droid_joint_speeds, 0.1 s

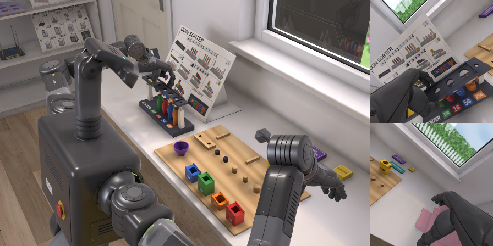R joints 93 85 -50 118 -94 90 -149, 418 -395 274, 0 0 -100, 100 0 0, 96, tips 15 -12 123, 21 106 124, 4 106 125, -13 107 122, -28 104 102. L joints 86 81 -68 93 81 -64 13, 521 491 146, -1 0 -100, -100 -1 1, 40, tips 16 -19 124, 24 -73 125, 6 -73 125, -11 -43 56, -22 -42 51. Torso joints 189. Base. Camera -201 -881 985, 43 72 -55, 85 -53 -3

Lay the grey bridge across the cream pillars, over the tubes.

[0.00, 0.00, 0.00, 0.00, 0.00, 0.00, 0.00, 0.00, 0.000, 0.000, 0.000, 0.000, 0.000, 0.000, 0.000, 0.000, 0.000, 0.000, 0.000, 0.000, 0.000, 0.000, 0.000, -0.05, 0.00, -0.01, -0.04, 0.06, 0.07, -0.13, 0.74, 0.000, 0.000, 0.000, 0.000, 0.000, 0.000, 0.000, 0.000, 0.000, 0.000, 0.000, 0.000, 0.000, 0.000, 0.000, 0.000, 0.000, 0.000, 0.00]
